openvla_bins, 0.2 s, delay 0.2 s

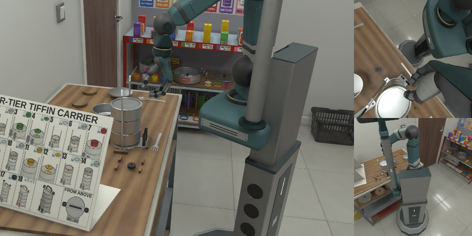R -100 -101 1311, -69 66 30, 73 61 32, 21, tips 15 29 125, 21 65 126, 4 65 125. Base. Camera 1620, 6 -89 -45

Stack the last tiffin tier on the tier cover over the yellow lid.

128 127 128 128 128 128 56 128 128 128 128 128 128 128 128 128 128 128 128
